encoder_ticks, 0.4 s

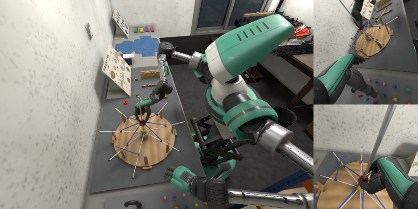R joints 115 34 -96 119 56 -78 121, 518 16 183, 15 39 -91, 93 -37 0, 14, tips 15 27 124, 15 66 125, 7 45 69, -10 41 61, -21 40 55. L joints 65 113 -52 124 130 -58 -49, 379 349 177, 0 1 -100, -57 82 1, 96, tips 15 12 123, 21 -106 124, 4 -106 125, -12 -107 122, -28 -104 102. Torso joints 173. Base. Camera 494 516 826, -8 -68 -73, -99 14 -2
3354,2430,951,3403,2683,1166,3428,14,15,27,124,15,66,125,7,45,69,-10,41,61,-21,40,55,2790,3337,1459,3459,3530,1385,1486,96,15,12,123,21,-106,124,4,-106,125,-12,-107,122,-28,-104,102,173,0,0,2048

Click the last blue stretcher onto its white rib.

3382,2464,958,3427,2714,1164,3412,13,15,26,124,15,67,125,6,43,73,-10,41,63,-20,38,58,2789,3338,1458,3459,3530,1386,1486,96,15,12,123,21,-106,124,4,-106,125,-12,-107,122,-28,-104,102,173,0,0,2048
